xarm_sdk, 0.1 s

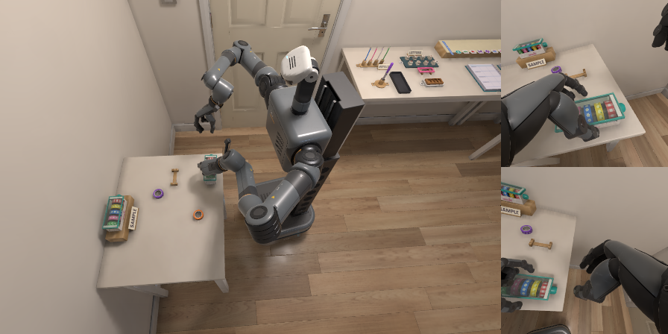R 403 -173 156, 2 36 -93, 85 -49 -17, 37, tips 16 20 123, 26 74 125, 6 73 124, -13 40 67. L 422 -29 61, -7 -40 -91, -100 5 6, 46, tips 17 -4 124, 27 -89 125, 6 -43 72, -13 -40 63. Base. Camera 439 606 1105, -16 -48 -86, -96 27 3
right.set_servo_cartesian([403.1, -172.6, 156.5, -169.8, -18.2, 56.7])
right.set_gripper_position(328)
right.move_thumb(16.4, 20.0, 123.3)
right.move_index(26.0, 73.8, 124.7)
right.move_middle(5.6, 73.4, 124.4)
right.move_ring(-13.1, 39.8, 66.8)
left.set_servo_cartesian([422.4, -28.6, 61.2, 176.4, -23.8, -91.6])
left.set_gripper_position(407)
left.move_thumb(16.8, -3.8, 123.5)
left.move_index(27.4, -89.3, 124.9)
left.move_middle(5.6, -43.4, 71.9)
left.move_ring(-13.2, -40.1, 63.3)
base.move(0.0, 0.0, 0.0)

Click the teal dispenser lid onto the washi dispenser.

right.set_servo_cartesian([403.3, -172.6, 156.3, -169.8, -18.3, 56.7])
right.set_gripper_position(330)
right.move_thumb(16.5, 19.9, 123.3)
right.move_index(26.4, 74.1, 124.7)
right.move_middle(5.6, 73.4, 124.3)
right.move_ring(-13.1, 39.8, 67.0)
left.set_servo_cartesian([423.7, -27.6, 72.8, 176.4, -23.8, -91.6])
left.set_gripper_position(403)
left.move_thumb(17.3, -3.5, 123.5)
left.move_index(27.1, -89.0, 124.9)
left.move_middle(5.6, -43.4, 74.7)
left.move_ring(-13.3, -40.4, 66.1)
